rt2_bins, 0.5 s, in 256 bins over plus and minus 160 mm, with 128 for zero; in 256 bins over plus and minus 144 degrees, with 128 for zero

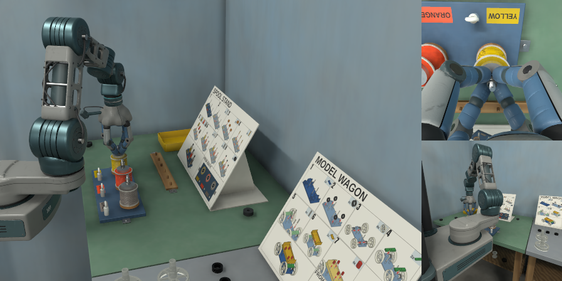R 316 327 908, 1 1 -100, 48 88 2, 11, tips 0 -14 157, 14 0 157, 0 15 157, -14 0 157. Base. Camera 579 -1131 1544, 3 92 -39, 100 -4 0

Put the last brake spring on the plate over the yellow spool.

0 128 128 126 128 128 128 255 128 128 128 128 128 128 128 128 128 128 128 128 128 128 128
